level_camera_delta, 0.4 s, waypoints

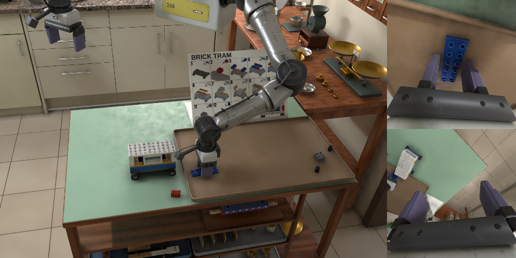R -375 521 1100, 0 100 0, -88 0 47, 94. L 73 933 984, 0 100 0, -24 0 97, 42. Base. Camera 958, 2 61 79, 100 -4 0

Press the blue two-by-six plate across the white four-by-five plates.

L500500500500500500458 B500500500
